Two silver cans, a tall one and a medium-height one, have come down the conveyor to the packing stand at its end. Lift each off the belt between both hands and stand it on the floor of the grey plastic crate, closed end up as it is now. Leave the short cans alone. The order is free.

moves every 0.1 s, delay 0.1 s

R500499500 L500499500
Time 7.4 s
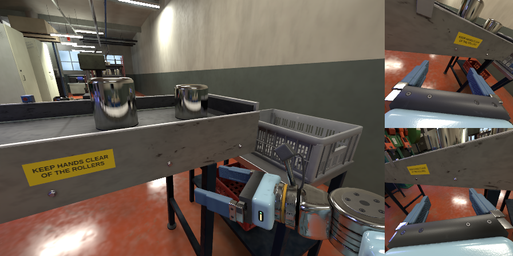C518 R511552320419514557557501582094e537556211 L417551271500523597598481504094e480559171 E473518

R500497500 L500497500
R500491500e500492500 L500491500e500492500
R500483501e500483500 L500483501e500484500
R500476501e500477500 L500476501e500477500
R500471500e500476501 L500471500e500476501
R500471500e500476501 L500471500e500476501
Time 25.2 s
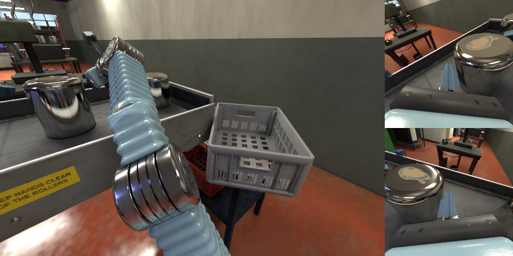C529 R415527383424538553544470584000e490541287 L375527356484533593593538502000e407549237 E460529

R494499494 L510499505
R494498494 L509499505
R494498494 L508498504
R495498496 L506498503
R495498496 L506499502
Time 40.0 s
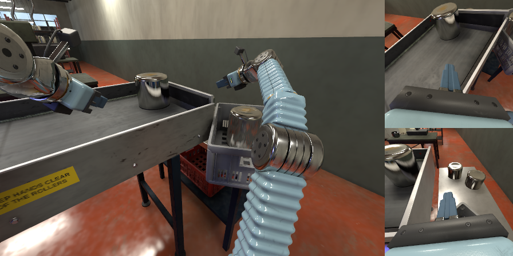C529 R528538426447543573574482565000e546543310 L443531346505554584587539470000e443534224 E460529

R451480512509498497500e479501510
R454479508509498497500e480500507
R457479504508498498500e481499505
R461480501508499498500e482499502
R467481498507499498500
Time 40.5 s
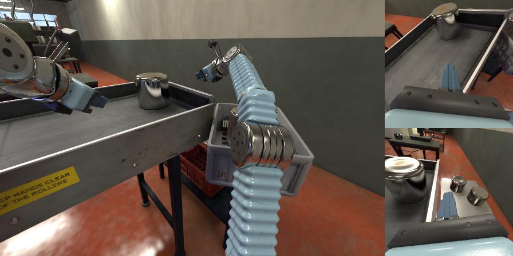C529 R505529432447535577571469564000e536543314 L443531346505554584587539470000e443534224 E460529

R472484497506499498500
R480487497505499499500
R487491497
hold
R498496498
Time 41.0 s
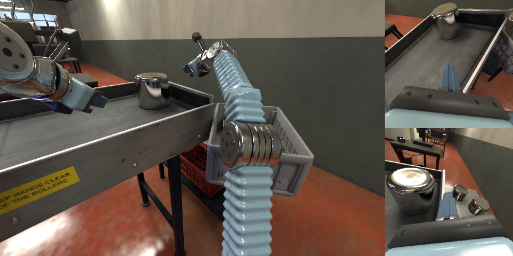C529 R492523431446529579569461561000e531543314 L443531346505554584587539470000e444534224 E460529

R500497499
hold
hold
R498501499499500498500 L499498499
R494505500497500497500 L498499500500499499500
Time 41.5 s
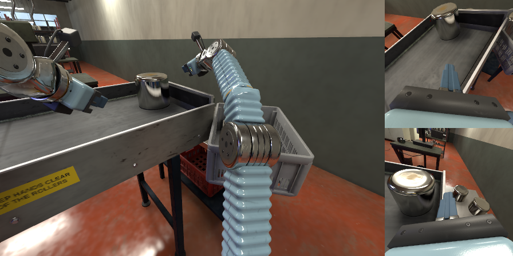C529 R492523431446529579569461561000e530543315 L443531346505554584587539470000e444534224 E460529

R485512503496500495500 L495499501
R477517507497501494500 L493499501499499499500
R471518516500501495500 L491499502498499499500
R469516523503501498500 L490499503498498499500
R473513525506499501500 L488500505498497499500
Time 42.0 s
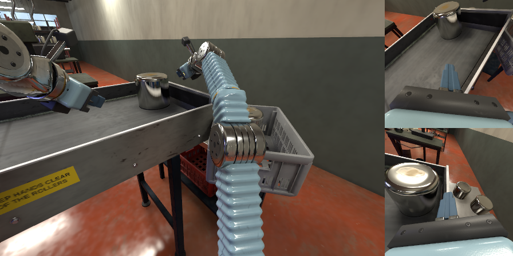C529 R484529435449536578566459562000e524546319 L440531347505555584588537471000e443534226 E460529

R477509520507496502500 L486500505498497498500
R482504509506494503500 L483500506498497498500
R482502499504494502500 L481500508499496498500
R480499489501495502500 L479500508499496498500
R477498484499496502500 L479500508500496497500
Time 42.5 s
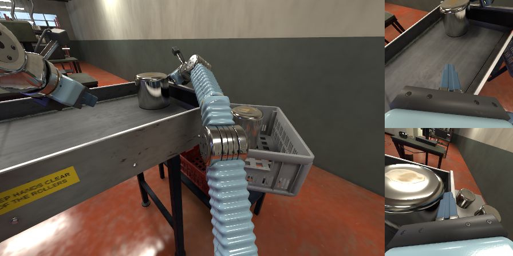C529 R473534442443528578564455563000e520550324 L432532350502558582591533475000e442536234 E460529

R471498481498496502500 L477500509500496497500
R470498480498496502500 L478500509501495497500
R471498480498496502500 L478500510501495497500
R474499481498496502500 L478500510502495498500
R481498487498496502500 L479501510502496498500
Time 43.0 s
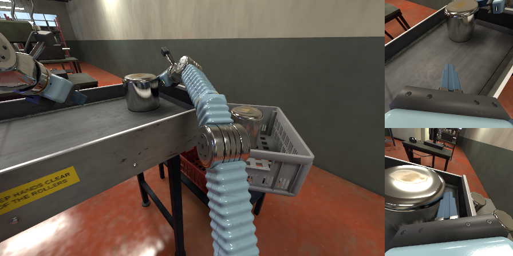C529 R459535434438529573561459568000e518546319 L421533355498557582594528482000e439540241 E460529

R486498493498495502500 L479501509503496498500
R492499502497494504500 L478501509504496497500
R493499506497492506500 L478501510504496497500
R492499506496493507500 L479502511505496498500
R489499501496494506500 L479501511505495498500
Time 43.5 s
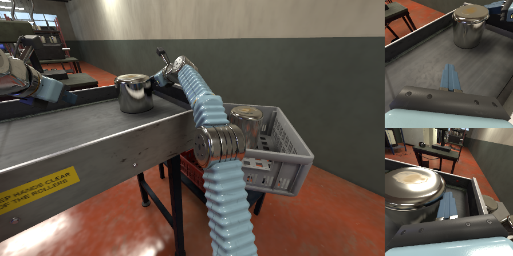C529 R454535434429528565556467576000e516551326 L411534361495554584596525490000e435542246 E460529

R487498493497496504500 L479501510506496498500
R483499486499496501500 L478501511506496498500
R479499479499495498500 L479502512507496498500
R477498474499494497500 L481501513507496498500
R476497472499494496500 L483500513508497498500
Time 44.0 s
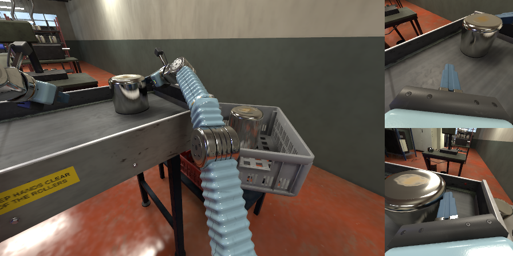C529 R447535430424527559552472580000e515551326 L402535366491546588597522498000e433544248 E460529

R474497471499494497500 L485500514508498499500
R474497471499493497500 L488500514508498499500
R475498472499493497500 L490499514507498499500
R477498474500494497500 L493498512507499499500
R479498478500495497500 L494498511507499500500
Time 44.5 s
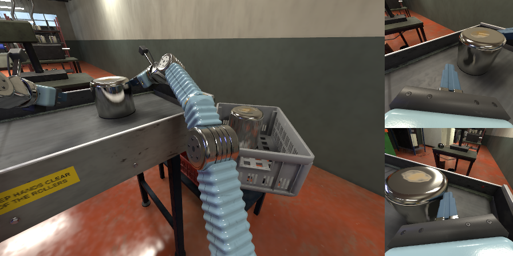C529 R436535417420533550542471586000e513548321 L395536374489535593598520504000e430547251 E460529

R484498482500496498500 L496498509506500500500
R490498487499497498500 L496498508506500500500
R500498493499501498500 L497498507505500500500
R507498497499505498500e498494491 L498498506505500500500
R511498496500509498500 L499497505504500500500
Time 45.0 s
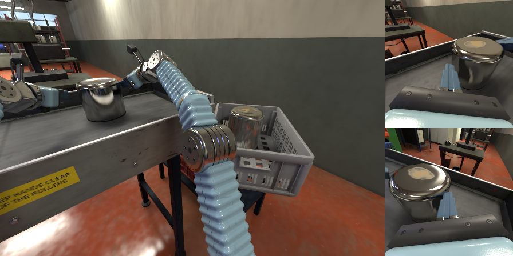C529 R429535410419537546536470588000e511547319 L392536379488526596598519507000e428549253 E460529

R512498493500512497500 L498497503504500500500
R512498491500513496500 L499498502
R511499490500512495500 L499499502502500500500
R509499491500510496500
R506498493501508497500 L500498501501500500500
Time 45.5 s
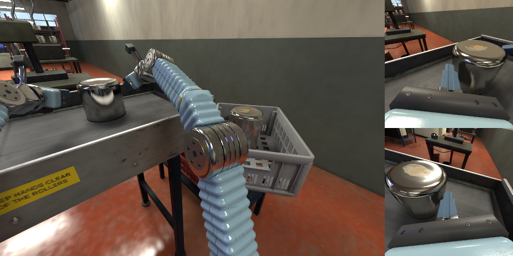C529 R435535407432541561551467580000e514540307 L392536382488521597598519508000e427550255 E460529

R504498495 L500498499501500500500
L500498499
hold
hold
hold
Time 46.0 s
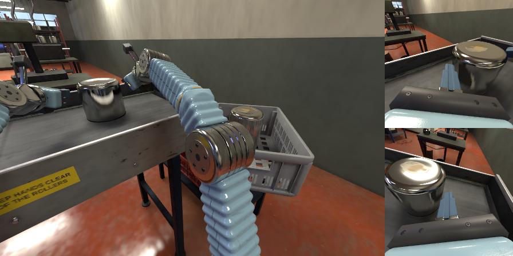C529 R437535406436542564555466576000e514539305 L392536382488520597598519508000e427550255 E460529

R496498502501497501500 L501499500500498500500
R492498507502493502500 L502499501499496501500
R488499514504489503500 L504499503498493502500
R485498517506486504500 L504498503497491503500
R484498518506486504500 L505497503497491503500
R486498515506487504500 L505498503497492502500
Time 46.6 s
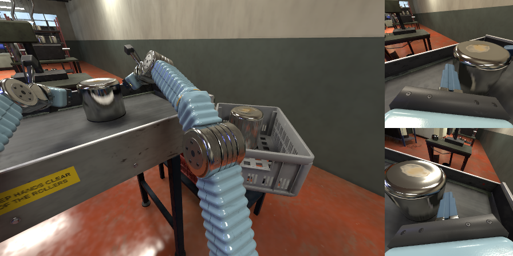C529 R432535411427537557546464581000e512543312 L393536383480522595597521515000e432550257 E460529

R489498506504492503500 L506498503
R492497498 L507498504
R493497492 L506497503
R494498494 L504498502
R496498495 L504499502
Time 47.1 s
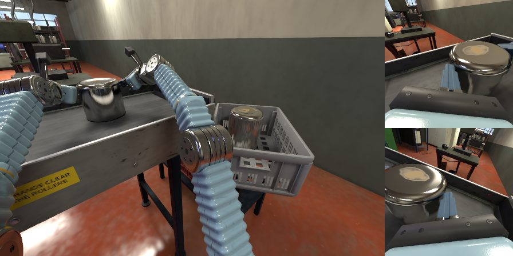C529 R427535414419531550537461584000e509548319 L395536386473525593595523522000e436553262 E460529

R496498495 L504498501
R498496494 L505496500
R499492492 L507493498501501500500
R503487488 L509488495501502500500
R505483485500500501500 L512483492502503500500
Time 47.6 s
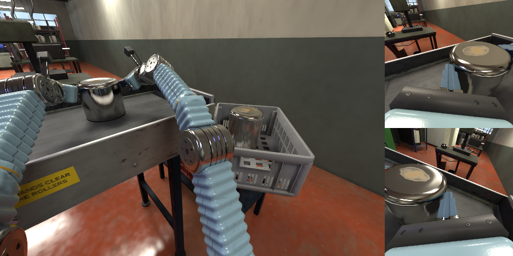C529 R428534413420531551538461584000e510547317 L396534385472525593595523522000e437553262 E460529

R509481482 L515481489
R511481481 L517482488501503500500
R510484483500500500500 L516485490500503500500
R506489486 L512489493500503500500
R501494491 L508494496
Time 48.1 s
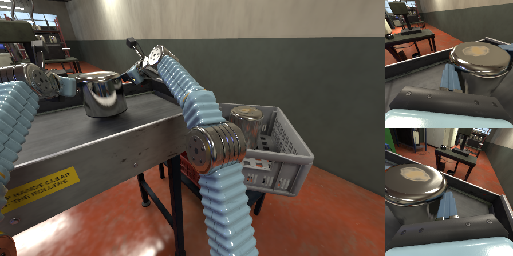C529 R434527408421531553540461583000e515543312 L401528381474524594595523520000e439549258 E460529

L506496498
hold
hold
hold
R501495493 L506496497500502500500
R506493490 L510493494499503500500
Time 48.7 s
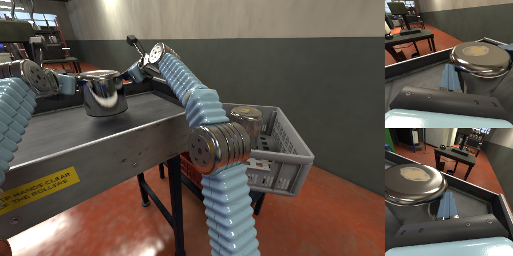C529 R434526407421531553540461583000e515542312 L402527380475524594595523519000e439549257 E460529

R513489484500500501500 L516490488499503500500
R519488479500501501500 L522488484498504499500
R527486473500501501500 L530486479496504499500
R534486469500502501500 L536486477494505498500
R539487468501503501500 L541487476494506499500
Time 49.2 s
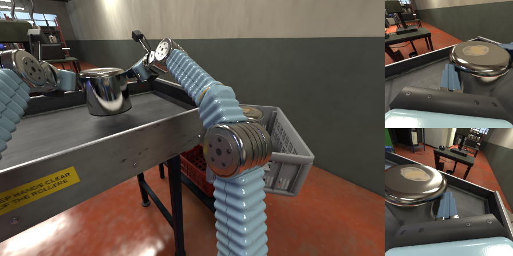C529 R442523400422531554542461582000e525538305 L409523374479528594596523515000e442545252 E460529

R540488467501503501500 L542488475494507499500
R542489468500503501500 L543488477495507499500
R542488470500503501500 L543488479496507499500
R543488472499504499500 L544488483498508499500
R544487474497505497500 L545487484500508499500
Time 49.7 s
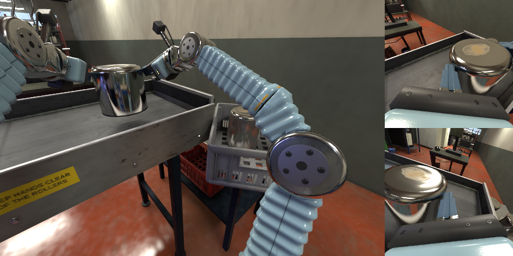C529 R465517386426529560548461578000e554540295 L429518363488537592597523503000e449539242 E460529

R546488476495506495500 L546488487501509499500
R547490477494507494500 L547490489502509499500
R548491477493507493500 L548492491502510500500
R549493478492508492500 L550494491502510500500
R549494478491508491500 L550496493502511499500
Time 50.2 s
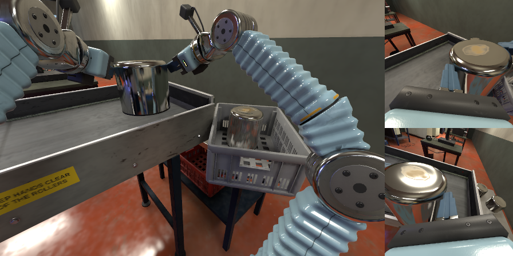C529 R489513376437541566554463575000e563542289 L450514358500536593597522491000e454537236 E460529

R549496479490509491500e502501497 L551496493503511499500
R548497478489510492500 L549497495503512499500
R548498479488511492500 L550498495503512499500
R545499479488511492500 L547501496503512498500
R543501481488511493500 L546502497503512498500
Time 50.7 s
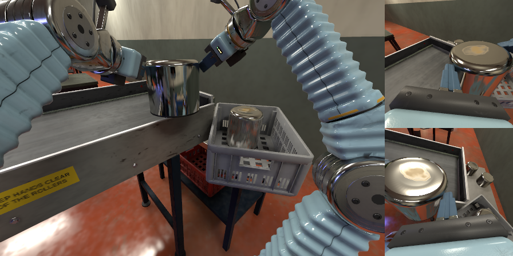C529 R511512368453558567561466572000e563542287 L470513356514533593595522478000e456537234 E460529

R540504482488511494500 L543504499503513498500
R538507484487511494500 L543507500503513499500
R536512486487511494500 L540513503503512499500
R534516489487511494500 L539518505502512499500
R534521493487512495500 L540523509502512498500
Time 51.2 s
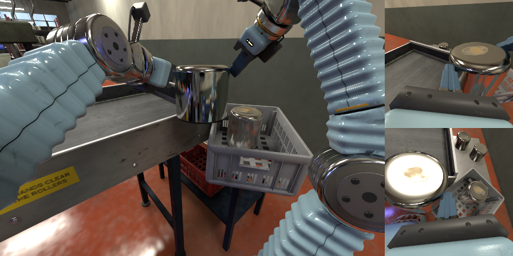C529 R531516360473575560571473565000e560540287 L489517356531529591590521462000e458536233 E460529

R534523497487511496500 L541524512502512498500
R537521502491510498500e502500493 L544522515501511498500
R540517507495508499500e503500492 L547517517500509499500
R542511513499504500500 L548510517498506500500
R539506518500500500500 L545506517497503501500
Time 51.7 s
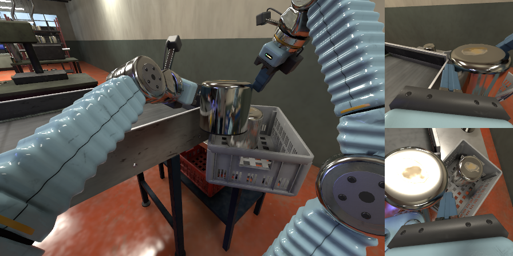C529 R550526361488586550580479556000e561540284 L507528364546527585583520449000e460540242 E460529

R531506519501496500500 L537506513496500501500
R521508516501495500500 L528508508497499501500
R512509510502495501500 L518509501497499501500
R506508505501496501500 L512508498498499501500
R501505502 L507504497
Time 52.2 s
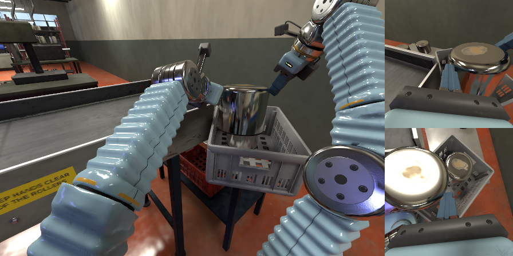C529 R564532369485585550577478560000e562541287 L522533370544534583583518448000e472550254 E460529

hold
hold
hold
R499501499502498501500 L504501497499501500500
R500506500504496501500 L505506497498500500500
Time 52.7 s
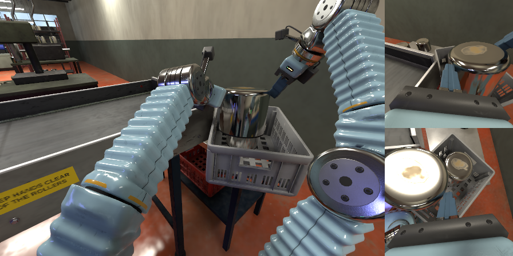C529 R565533370485585550577478561000e562541287 L522534370543535583584519449000e473550254 E460529

R502513501506495502500 L507513497496500501500
R503519502508493503500 L508519496495499502500
R504527502509492504500e536520472 L509527495492499504500
R505534501509492504500e538524472 L510533494490499505500
R505538501507493504500e535525474 L511537494488499506500
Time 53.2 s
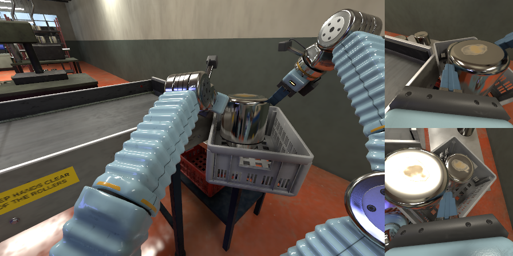C529 R567541371478580556572474564000e573546278 L524542370540542581584517449000e475551254 E460529

R505538500505494504500e529524478 L511538493487499505500
R505538499504494503500e525522483 L511538493487499505500
R505536499503495502500e520521486 L510536493488499505500
R503534499501496501500e517518489 L509533493489499505500
R502531498500497501500 L508530493490500504500
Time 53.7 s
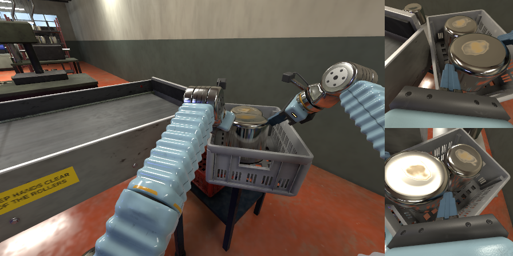C529 R570560372470574561567471569000e586557267 L528561368533562572585515449000e480556257 E460529

R501526497 L507525493491500503500
R500522495 L505521493492501503500
R499517494498500500500 L504517493493501503500
R497513493496500499500 L502512492494501502500
R496509493496500498500 L501509492495501501500
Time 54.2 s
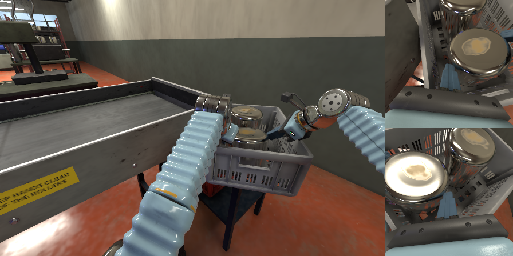C529 R572574371469574559566471570000e590561262 L529574365526574561584513448000e483562262 E460529

R495506493496500498500 L501506492496501501500
R496503494 L501503493497502501500
R496503496497500500500 L502502495497502500500
R497503497498500500500
hold
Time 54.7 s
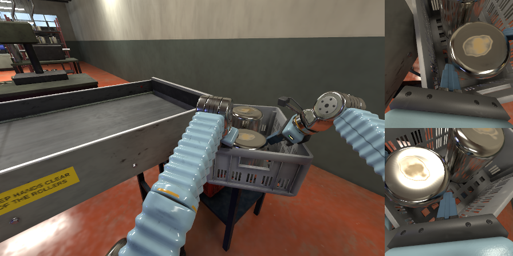C529 R571576369472578556566473570000e589560261 L529576363525578557584512446000e483563263 E460529

L502502498
R497501499
hold
hold
R498499499 L502499498
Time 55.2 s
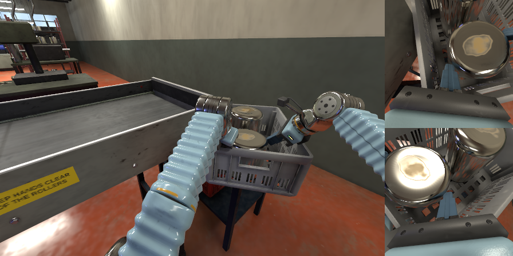C529 R571576369472578556566473570000e589560261 L529577363526578557584512446000e483563263 E460529

R498498499 L502498498
R499498499 L500498498
R500498500 L499498498
R502498500 L497498498
R503498499 L497498498
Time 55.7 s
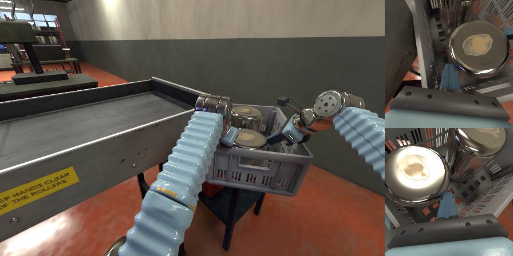C529 R572576369472578555565474571000e588560262 L528576363526579556583511446000e483562263 E460529

R503497498e504504501 L497495497501500500500
R502495496501501500500 L498491495502500500500
R502491494 L497484493504501499500
R503488491502502500500 L496478490506501499500
R503484487502502500500 L495469486508501499500
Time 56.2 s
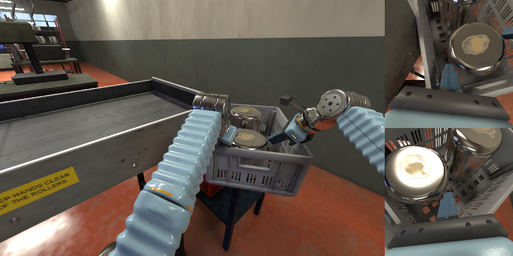C529 R573574367472578556566473570000e589561261 L527573361527576559583513446000e482559260 E460529

R502482483502502500500 L493464483508501499500
R498479479502503499500 L484460479508501499500
R495478477502503499500 L473461477508500499500
R491477473502503498500e494500482 L462465475506498500500
R490478471501503498500e494501482 L455471475504497501500
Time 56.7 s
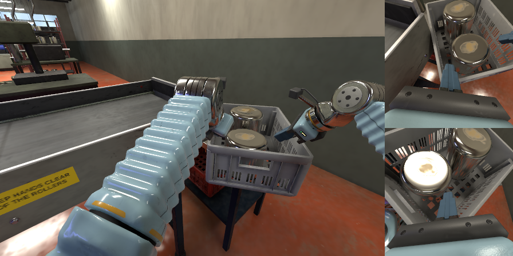C529 R572564357476576561569469565000e586560252 L517554351528567569583519448000e474543241 E460529

R489480470500503498500 L452476475501496502500
R489482469499503498500 L450477475500495502500e480485471
R489486466498503497500 L450478474499494502500
R489492465497503497500 L449479474499493501500
R489501466496503497500 L449480475498493501500
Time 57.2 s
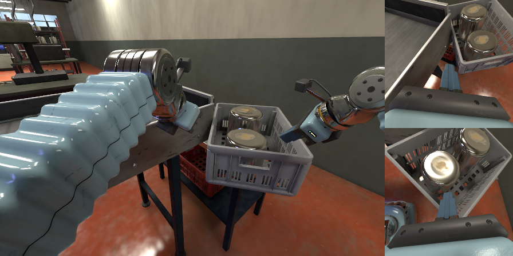C529 R567557341483578561571467562000e581560242 L494544339521567571587522455000e463535226 E460529

R489509467495503497500e493506479 L449479476498494502500
R491517472493502497500e495507482 L450479476499494502500
R493521478493502497500e496506486 L451479476500495502500
R496523486493502497500e496502491 L456481478500495501500
R497521493493502497500e497500495 L462483482500496502500
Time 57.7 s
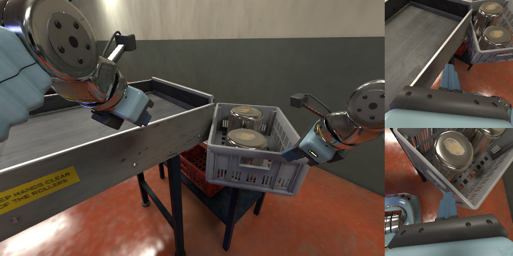C529 R564565330490584553572469562000e579562234 L470534328513568572590523463000e453532216 E460529

R499518498494502498500 L469486485501497501500
R499513500495502499500 L475489488501498501500
R500509500496501499500 L482491491
R500505500 L489493494501499501500
R500502500499500500500 L494496497
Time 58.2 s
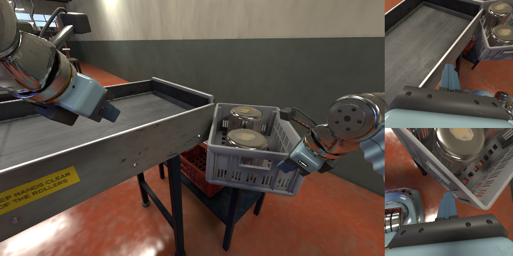C529 R564572329493588547573473562000e578561234 L459529323509567574591525466000e447532212 E460529

hold
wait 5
R499499500 L499499500
hold
hold
L500499499
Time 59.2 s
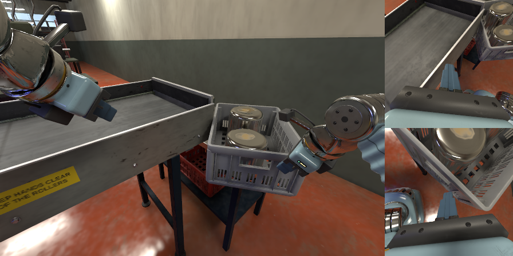C529 R564573330493588547573473562000e577561234 L459529323509567574591525466000e447532212 E460529

R499498499
R499498500
R500498503
R500498506
R501497509
R502497510
R506497509500499499500
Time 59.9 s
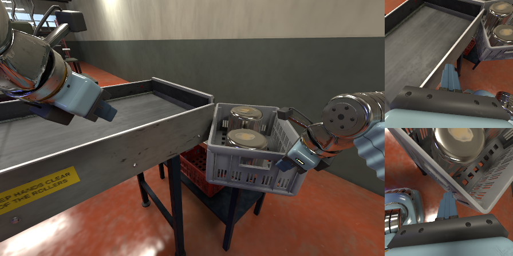C529 R564573332493588546573473563000e577560236 L459529323509567574591525466000e447532212 E460529

R509498507500498498500
R513498509501496497500e508502509
R518498512502493496500
R523499516502491494500
R527498519502490493500
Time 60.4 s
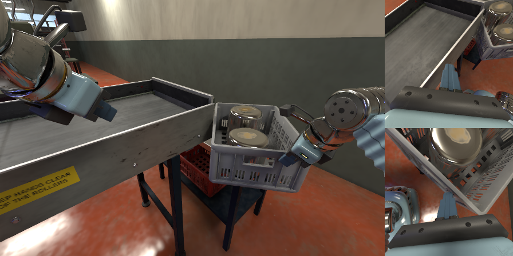C529 R570572337493588547567470567000e581560241 L459529323509567574591525466000e447532212 E460529

R528498521502489492500
R528498522502489492500e513503520
R527499523503489492500
R526499524503489492500
R526499525503489492500
